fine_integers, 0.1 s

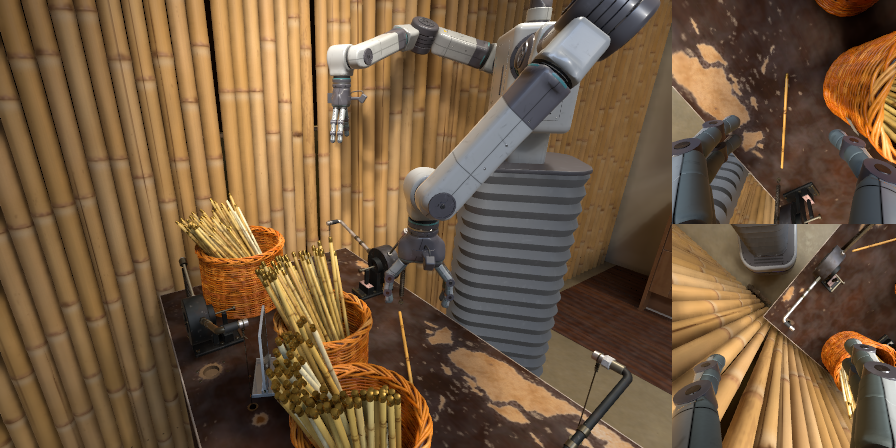R 555 108 460, 0 0 -100, 0 100 0, 126, tips 0 -75 146, 12 74 147, -12 74 147. L 265 635 201, 0 0 -100, 98 18 0, 98, tips 0 59 146, 12 -56 147, -12 -56 147. Camera 261 1326 625, 23 -90 -36, -97 -25 -1
55542,10790,46022,0,-31402,24,12610,0,-7487,14559,1151,7361,14675,-1152,7361,14675,26515,63490,20110,20081,24139,-74,9755,0,5906,14596,1152,-5560,14691,-1152,-5560,14691

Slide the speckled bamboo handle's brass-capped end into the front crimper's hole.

55534,10791,46024,-1,-31401,27,12610,0,-7487,14559,1152,7361,14675,-1152,7361,14675,26494,63456,16319,20089,24140,-46,8306,0,5306,14596,1152,-4460,14691,-1151,-4460,14691
